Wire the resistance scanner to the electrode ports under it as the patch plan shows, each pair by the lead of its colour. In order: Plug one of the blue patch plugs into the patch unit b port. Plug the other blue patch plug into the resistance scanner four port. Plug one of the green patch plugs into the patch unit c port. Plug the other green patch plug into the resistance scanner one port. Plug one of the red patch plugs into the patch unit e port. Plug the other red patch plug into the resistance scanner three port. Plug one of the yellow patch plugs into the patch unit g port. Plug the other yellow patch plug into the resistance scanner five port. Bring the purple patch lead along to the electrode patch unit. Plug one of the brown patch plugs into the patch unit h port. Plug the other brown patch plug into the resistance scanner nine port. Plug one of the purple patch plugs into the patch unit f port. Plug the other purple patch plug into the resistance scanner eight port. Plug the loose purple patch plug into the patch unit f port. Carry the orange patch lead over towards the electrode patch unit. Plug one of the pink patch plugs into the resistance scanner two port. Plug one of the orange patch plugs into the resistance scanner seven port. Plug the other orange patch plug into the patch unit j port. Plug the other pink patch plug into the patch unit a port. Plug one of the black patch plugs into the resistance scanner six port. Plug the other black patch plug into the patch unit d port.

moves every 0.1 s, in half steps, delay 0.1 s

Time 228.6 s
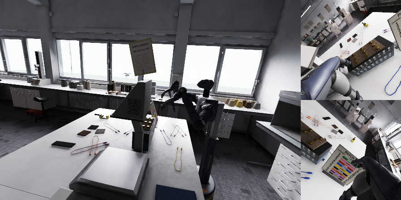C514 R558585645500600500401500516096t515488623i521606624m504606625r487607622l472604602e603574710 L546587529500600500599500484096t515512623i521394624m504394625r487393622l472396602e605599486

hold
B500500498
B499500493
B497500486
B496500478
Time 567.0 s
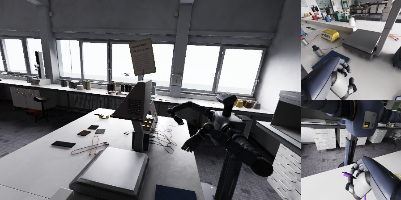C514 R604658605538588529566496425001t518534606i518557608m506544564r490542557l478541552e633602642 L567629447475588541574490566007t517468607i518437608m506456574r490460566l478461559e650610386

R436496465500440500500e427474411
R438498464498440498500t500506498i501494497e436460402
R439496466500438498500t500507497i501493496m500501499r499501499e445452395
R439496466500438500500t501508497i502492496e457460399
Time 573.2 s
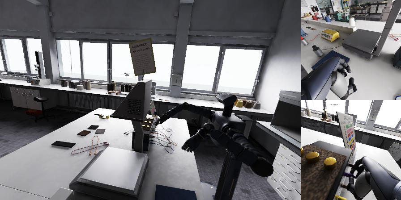C514 R526653585459589520524489597001t514535606i518557609m506545563r490543556l478541551e605593591 L567629447475588541574490566007t517468607i518437608m506456574r490460566l478461559e650610386

R510498499t500496500i500504500
R524492497t500496500
R555482490t501499500i500504499m500499502r500499502l500499501
R585474484t502501500i499502499m500499506r500498503l500499503
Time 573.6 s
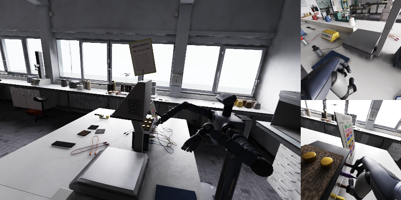C514 R529652585459589520524489597008t514530606i518561609m506545563r490543556l478541551e606592593 L567629447475588541574490566007t517468607i518437608m506456574r490460566l478461559e650610386

R600472482500498500500m500498507r500497505
R602474481498494500500t502500501m500499507r500499506l501499506
R573490490492476501500m500500505l501500504
R540508498486456502500m500500502r500500504
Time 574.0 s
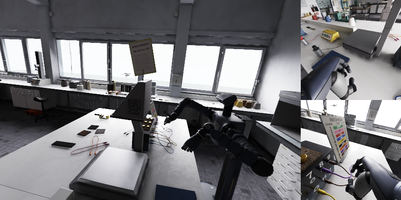C514 R550647580456588517519490598007t517531606i518563608m506543571r490541562l478540556e612582603 L567629446475588541574490566007t517468607i518437608m506456574r490460566l478461559e650610386

R527518502486446500500m500500502r500500502l500500502
R527522502488442500500m500500502r500500502
R534524497492440501500r500500501
R539526492498440500500
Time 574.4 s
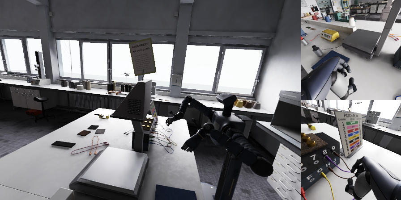C514 R556651580454588490478500598007t517531607i518563608m506543574r490541566l478540559e621580620 L567629447475588541574490566007t517468607i518437608m506456574r490460566l478461559e650610386

R541526492500442500500l501499501
R540528494500442500500e551514561
R538532495498442500500e554534565
R534538495498442498500e554558567
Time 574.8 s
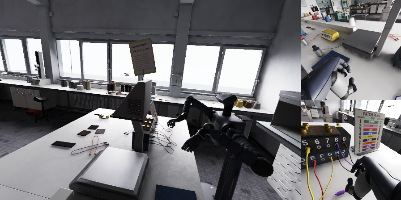C514 R565657577463588471438499578007t517531607i518563608m506543574r490540566l479539560e632582634 L567629446475588541574490566007t517468607i518437608m506456574r490460566l478461559e650610386

R526552496500440498500e554576565
R516560498500442500500e548576554
R510554501498454502500e537562535
R506540501498468502500e528546524
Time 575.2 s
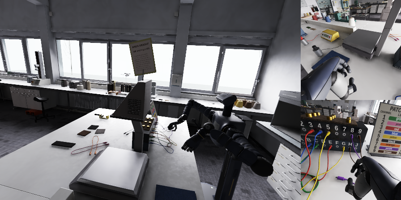C514 R571668576479589459411500545007t517531607i518563608m506543574r490540566l479539560e642597647 L567629447475588541574490566007t517468607i518437608m506456574r490460566l478461559e650610386

R502522500500482500500e514526512
R500506500
hold
hold
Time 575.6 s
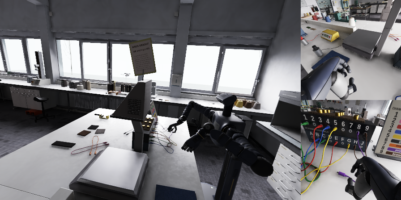C514 R572672575484588456406500535007t517531607i518563608m506543574r490540566l479539560e646603651 L567629447475588541574490566007t517468607i518437608m506456574r490460566l478461559e650610386

R489514493t500497500i500502500
R478528485500498500500
R473534480
R473534480498498500500
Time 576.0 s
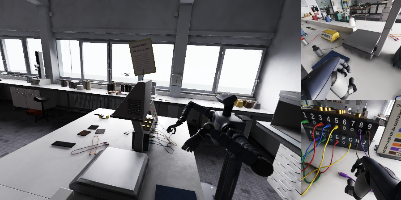C514 R569676573484588456406500534011t517528607i518565608m506543574r490540566l479539560e643604649 L568629447475588541574490566007t517468607i518437608m506456574r490460566l478461559e650610386

R482534484
R492534489
R499528492500500500500
R500520498
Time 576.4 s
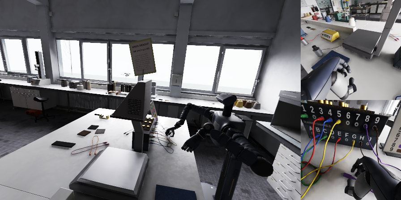C514 R565683570485588455406500533011t517528607i518565608m506543574r490540566l479539560e637609646 L567629447475588541574490566007t517468607i518437608m506456574r490460566l478461559e650610386

R500512500
R500506500
R502504500
hold
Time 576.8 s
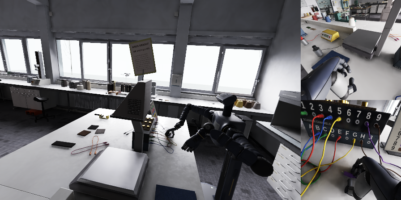C514 R565685570484588455406500533011t517528606i518565608m506543574r490540566l479539560e636611645 L567629447475588541574490566007t517468607i518437608m506456574r490460566l478461559e650610386

hold
R500502500t500505500i500495500
R500500502
Ri500495500
R500500500i501495500
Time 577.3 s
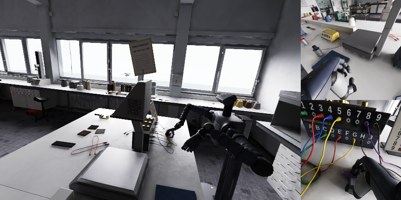C514 R565685570484588455406500533005t517532606i518561608m506543574r490540566l479539560e636611645 L567629447475588541574490566007t517468607i518437608m506456574r490460566l478461559e650610386

Rt500501500i501495500
Rt500502500i500497500
Rt500500499i500498498
R500498500t501504498i501496497m500500497r500500497l500500498
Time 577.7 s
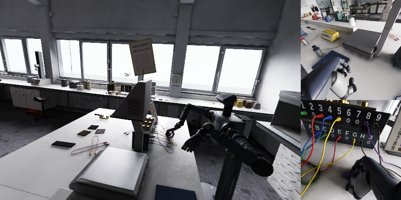C514 R565685570484588455406500533002t517533607i518558608m506543574r490540566l479539560e636610645 L567629447475588541574490566007t517468607i518437608m506456574r490460566l478461559e650610386

R500490500t501507496i501493495l501500497
R500478500i501494497m500500497r500500497
R500462500t501508497i502492497m500500497r500500497l501501497e504468501
R500454500m500500497r500500497e507462503
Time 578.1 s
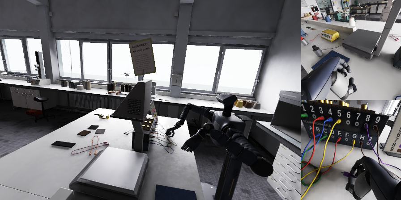C514 R565682570485588455406500533001t518534605i519557607m507543571r490540563l479539557e637609645 L567629447475588541574490566007t517468607i518437608m506456574r490460566l478461559e650610386

R500468500m500500497r500500497l500500498e507480503
Rt501508496m500500497r500500497l500500498e505496503
hold
R500498500m500500497r500501497l500501498
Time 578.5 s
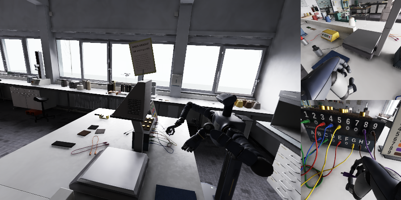C514 R565677570484588455406500533001t518534606i520557608m507543567r490540559l479540554e638605646 L567629447475588541574490566007t517468607i518437608m506456574r490460566l478461559e650610386

R500498500500502500500
R500496498500512500500
R497494496500524498500m500501498r499501499l500501499
R495490493500538498500
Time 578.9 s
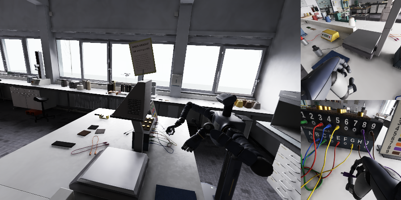C514 R565676570482588456408500539001t518534606i520557608m507544564r490541557l479540552e637605645 L567629447475588541574490566007t517468607i518437608m506456574r490460566l478461559e650610386

R492490489500550498500
R492492483498556498500i500491495m500501499r500502499l500501499e443498452
R491494479498556498500t501509495
R490498475500556498500
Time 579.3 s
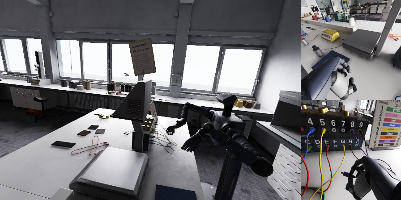C514 R563674568468588464428503570001t518534606i519556608m507545563r490543556l478542551e628605638 L567629447475588541574490566007t517468607i518437608m506456574r490460566l478461559e650610386

R490500471500556498500
R488500471498556498500
R486502474498556498500
R482500476500556498500
